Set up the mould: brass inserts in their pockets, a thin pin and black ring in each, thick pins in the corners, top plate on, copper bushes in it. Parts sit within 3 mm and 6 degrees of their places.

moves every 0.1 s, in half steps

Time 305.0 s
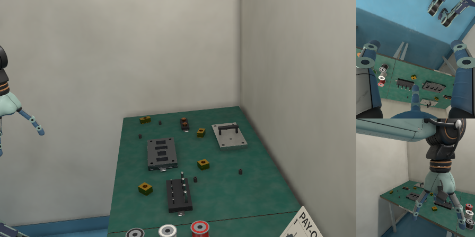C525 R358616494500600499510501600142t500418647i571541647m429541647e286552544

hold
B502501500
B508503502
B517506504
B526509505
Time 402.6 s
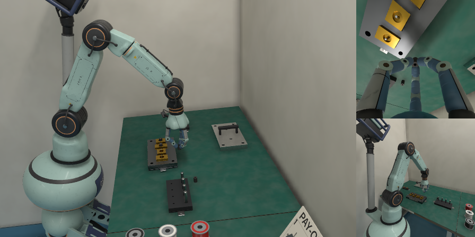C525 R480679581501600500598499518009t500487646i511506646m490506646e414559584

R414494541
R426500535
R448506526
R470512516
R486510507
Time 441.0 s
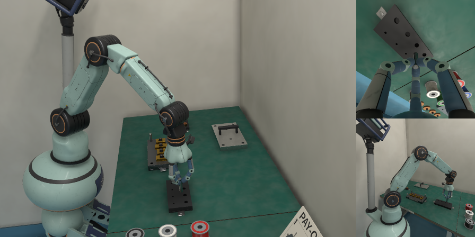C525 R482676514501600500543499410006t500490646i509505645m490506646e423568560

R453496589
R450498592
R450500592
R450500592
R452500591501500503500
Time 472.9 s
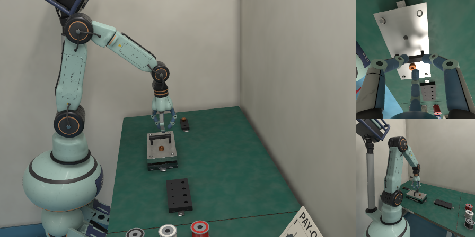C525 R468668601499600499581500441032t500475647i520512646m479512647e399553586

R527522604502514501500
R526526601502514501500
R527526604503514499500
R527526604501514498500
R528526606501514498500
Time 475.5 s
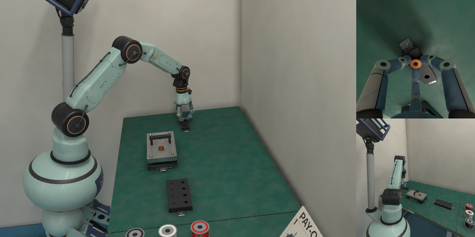C525 R489694676501600500555500416021t500481647i517509647m484509647e434586625

Rt500500499i499500500m502498500
Rt500505498i494497497m506496497
R500500500t500509495i489494493m511494493
R500490500t500511496i487493493m512493493
R500480500t500508497i490494495m509495495
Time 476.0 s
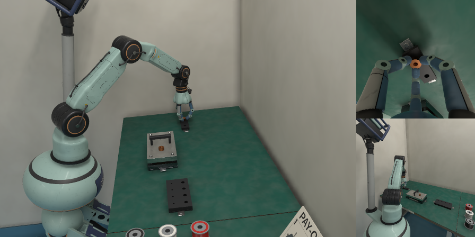C525 R489692676501600500555500416019t500482647i515509646m486508646e434586625

R499470497500504500500
R496464488500508500500t500508496
R486460466500512500500
R478460443500514500500
R471468423499514502500
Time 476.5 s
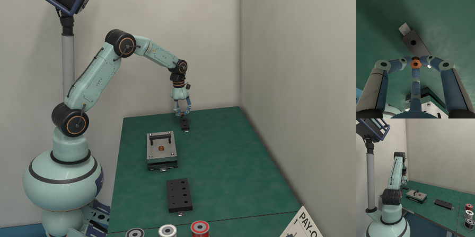C525 R486684669501600500548500412019t500482646i516509647m486509647e429577619

R464476412499516502500t500509496i489493494m511493494
R464482408500516500500t500510495i488492493m512492493
R462484407500516500500t500511495i487492492m513492492
R462486407499516502500i487492493
R464486408497516501500m513492493
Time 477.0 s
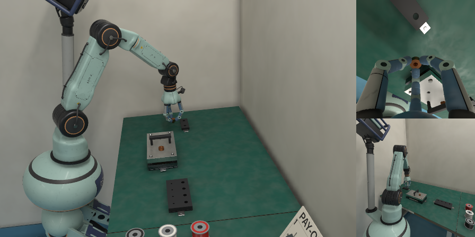C525 R475678642501600501533501406018t500482646i515509646m486508646e418564603

R465484406497518501500
R464484408499518502500
R464488408499516502500
R463490410497516501500
R468498418497516501500
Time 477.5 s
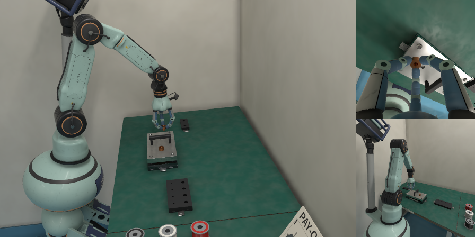C525 R465675619501600501519501402018t500482646i515509646m486508646e405556591

R475508434497514501500
R483516456497512501500
R492518477500512500500
R497512492500508500500
hold
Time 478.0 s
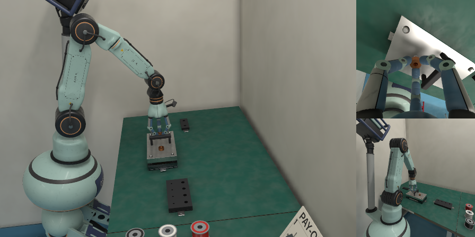C525 R461679608500600500508500400018t500482646i515509646m486508646e403555588

hold
hold
R501506498
R501512498
R500512500
R500510500501500498500
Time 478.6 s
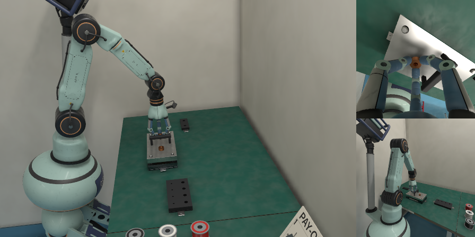C525 R461681608500600500508500400018t500482646i515509646m486508646e404555589

R500510500
R500512500
R500508500
hold
R500500500
hold
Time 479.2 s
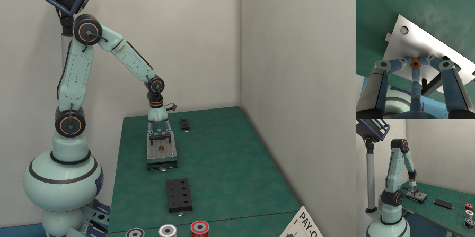C525 R461683608501600500508500400018t500482646i515509646m486508646e405556589

Rt500508497i490493495m509493495
Rt500503499i497498499m503498499
R500498500t500499500i501501500m499501500
Rt500497500i503502500m497502500
R500498500t500495500i504502500m496502500
R500490500t500483500i514508500m484509500
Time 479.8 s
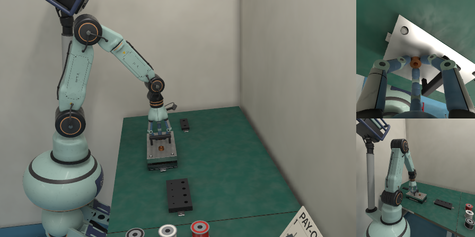C525 R461682608501600500508500400025t500479647i518510647m483510646e405556589

R500480500
R500468500
R500456500
R498438499
R494420498i501501500
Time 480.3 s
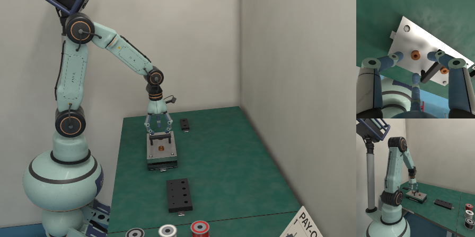C525 R461672608501600500508500400056t500463647i531518647m469518647e397553587

R481410494
R465410490499500502500
R453422488
R450438486
R458462487
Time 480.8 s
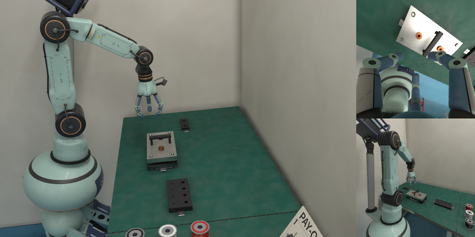C525 R451650606501600500508500400057t500463647i532518647m468519647e377550580

R470480490
R487494495
hold
R500500500
hold
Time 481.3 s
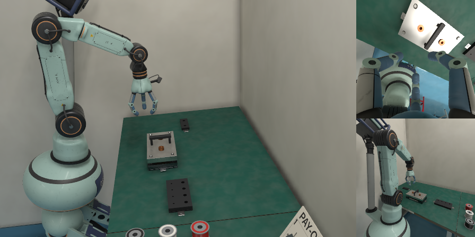C525 R447648604500600500508500400057t500463647i532518647m468519647e372550578

hold
hold
hold
hold
hold
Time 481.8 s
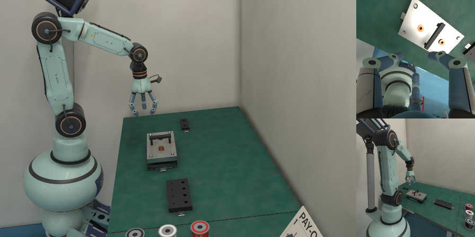C525 R447647604500600500508500400057t500463647i532518647m468519647e372550578

hold
hold
hold
hold
hold
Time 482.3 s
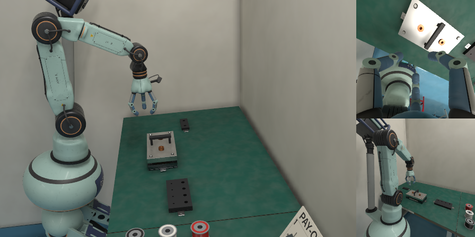C525 R447647604500600500508500400057t500463647i532518647m468519647e372550578

done
